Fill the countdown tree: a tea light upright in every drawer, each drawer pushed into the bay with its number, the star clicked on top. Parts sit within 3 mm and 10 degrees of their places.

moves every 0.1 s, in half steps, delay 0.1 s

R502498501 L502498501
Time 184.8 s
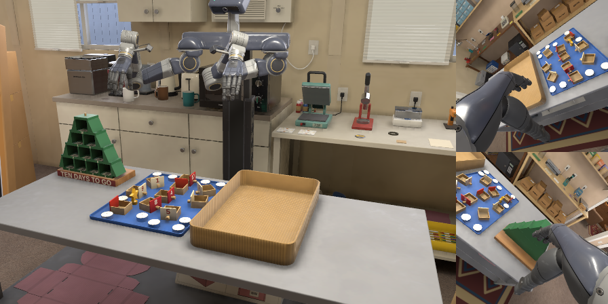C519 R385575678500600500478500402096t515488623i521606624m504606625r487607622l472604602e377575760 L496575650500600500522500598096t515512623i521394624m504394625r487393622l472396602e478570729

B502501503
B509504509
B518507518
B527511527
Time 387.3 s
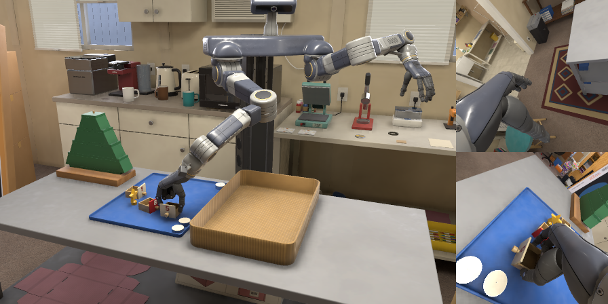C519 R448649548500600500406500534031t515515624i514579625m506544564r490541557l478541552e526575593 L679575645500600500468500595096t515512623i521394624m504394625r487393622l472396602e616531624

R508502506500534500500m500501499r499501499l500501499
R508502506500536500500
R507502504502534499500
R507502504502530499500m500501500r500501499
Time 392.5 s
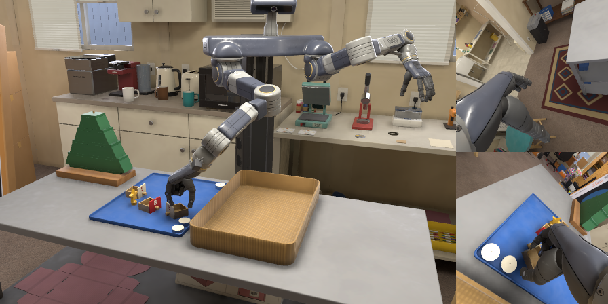C519 R458642540500600500402500522029t515516625i515577625m506543574r490540566l479539560e529570594 L679575645500600500468500595096t515512623i521394624m504394625r487393622l472396602e616531624

R510504481500468500500
R508502481498472501500
R508502481498474501500
R507502486500478500500e509486502
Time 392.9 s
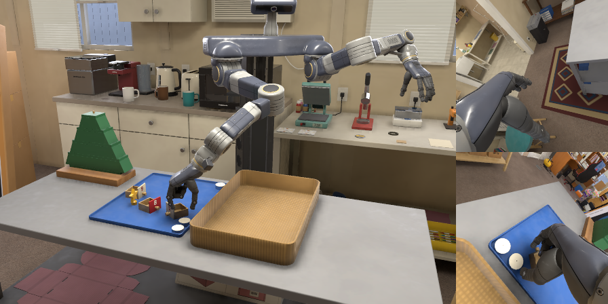C519 R459642536500600500400500498029t515516625i515577625m506543574r490540566l479539560e533570595 L679575645500600500468500595096t515512623i521394624m504394625r487393622l472396602e616531624

R505502488500484500500
R502502493500490500500
hold
hold
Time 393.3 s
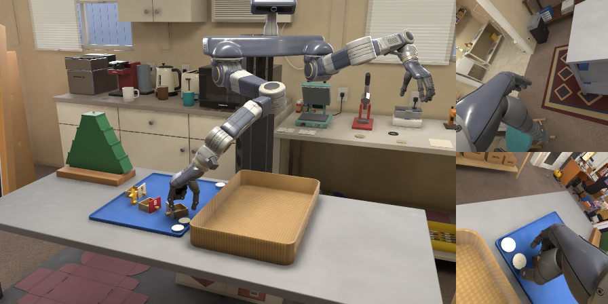C519 R460642534500600500401500487029t515516625i515577625m506543574r490540566l479539560e534568596 L679575645500600500468500595096t515512623i521394624m504394625r487393622l472396602e616531624

R501520498
R501536498
R499538498
R499532498
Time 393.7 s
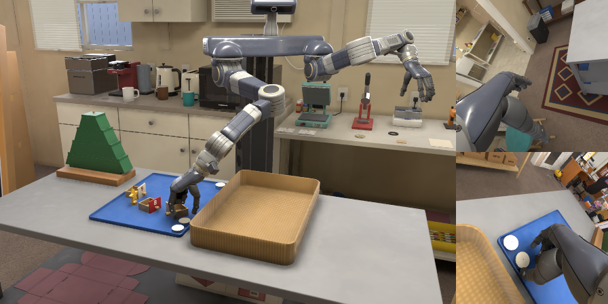C519 R460647534500600500401500487029t515516625i515577625m506543574r490540566l479539560e533570596 L679575645500600500468500595096t515512623i521394624m504394625r487393622l472396602e616531624

R501526498
R499522498
R493512496
R484506496e490494492
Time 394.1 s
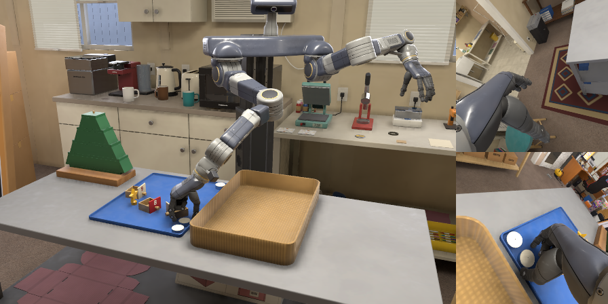C519 R460651534500600500401500487029t515516625i515577625m506543574r490540566l479539560e532574596 L679575645500600500468500595096t515512623i521394624m504394625r487393622l472396602e616531624

R483502496
R483502496
R482502494
R482502494
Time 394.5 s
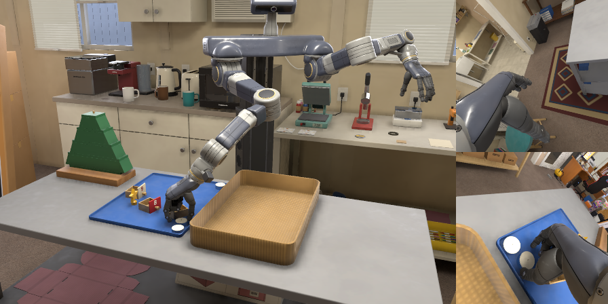C519 R456651533500600500401500487029t515516625i515577625m506543574r490540566l479539560e529574595 L679575645500600500468500595096t515512623i521394624m504394625r487393622l472396602e616531624

R483504496
R484504496
hold
hold
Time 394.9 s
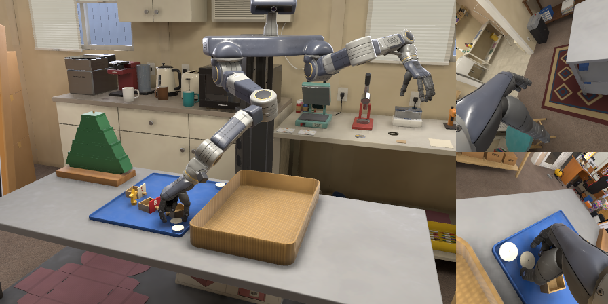C519 R452652533500600500401500487029t515516625i515577625m506543574r490540566l479539560e526574593 L679575645500600500468500595096t515512623i521394624m504394625r487393622l472396602e616531624

hold
R504508501
R507514502
R504512501
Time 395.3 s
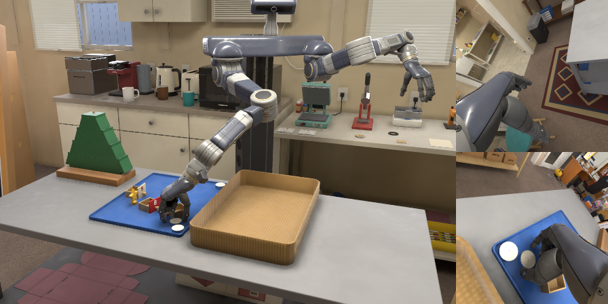C519 R453653533500600500401500487029t515516625i515577625m506543574r490540566l479539560e527575594 L679575645500600500468500595096t515512623i521394624m504394625r487393622l472396602e616531624

R501506498
hold
hold
Rt500506500i500496500
Rt500507500i500488500
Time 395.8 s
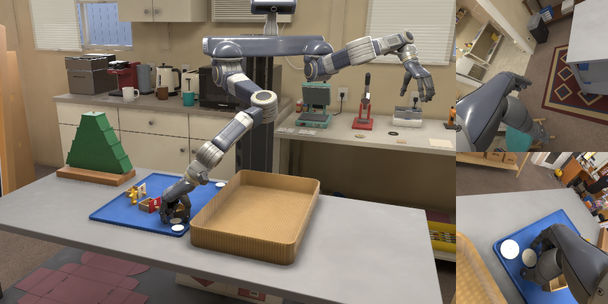C519 R453653533500600500401500487029t515516625i515577625m506543574r490540566l479539560e527576594 L679575645500600500468500595096t515512623i521394624m504394625r487393622l472396602e616531624

Ri500489500
Rt500505500i500494500
Rt500505499i501498499l500500499
Rt500508498i501496498m500500497r500500497l500500498
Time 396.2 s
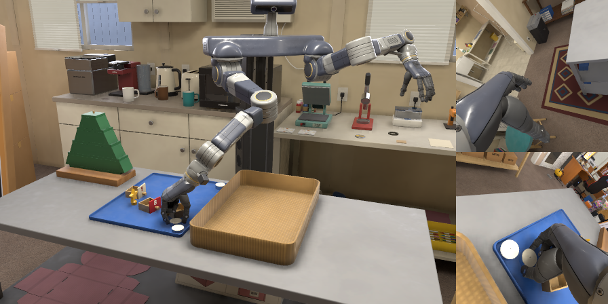C519 R453653533500600500401500487021t515521625i515570626m506543574r490540566l479539560e527576594 L679575645500600500468500595096t515512623i521394624m504394625r487393622l472396602e616531624

R501498498l501500497
R501472498500498500500t500507499i500492499m500500497r500500497e510474497
R500448500500494500500m500500497r500500497l501501497e518456497
R502452506500482500500e523452500
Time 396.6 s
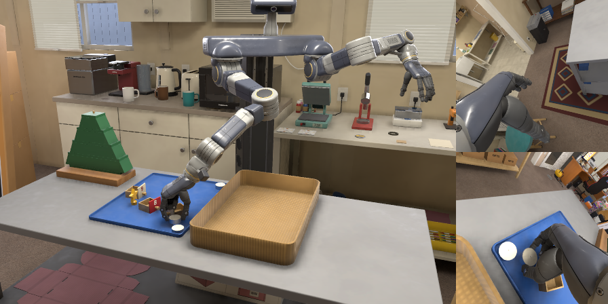C519 R453649533500600500401500486020t515522624i515571625m506543571r490540563l479539557e528573593 L679575645500600500468500595096t515512623i521394624m504394625r487393622l472396602e616531624

R502466508500468500500t501507499m500500497r500501497e524450504
R500478508501464502500l500501498e515446500
R500484508501464502500
R499486511502462499500
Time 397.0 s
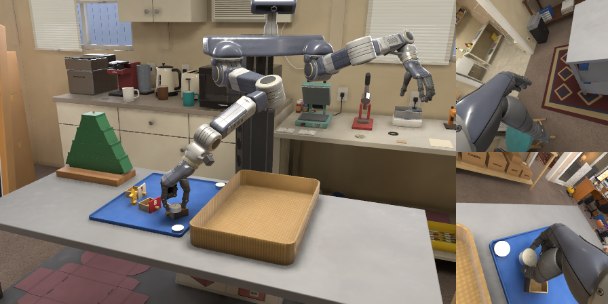C519 R453641535499600499407499464020t515522625i514570626m506543567r490541560l479540554e532562593 L679575645500600500468500595096t515512623i521394624m504394625r487393622l472396602e616530624

R499488511502462499500
R500490508500464500500m500501499e462416487
R500494508500464500500e445414487
R500496508502466499500e437422489
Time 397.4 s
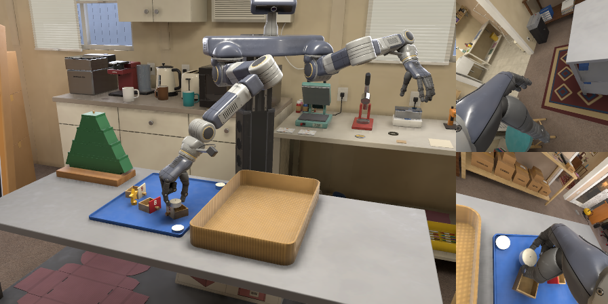C519 R453638538500600499421500439020t515522625i514570626m506544567r490541559l479540554e527545591 L679575645500600500468500595096t515512623i521394624m504394625r487393622l472396602e616531624

R500498508502470499500e459458494
R500500508502470499500e499506498
R502500506501466502500e523536500
R502500506499462502500
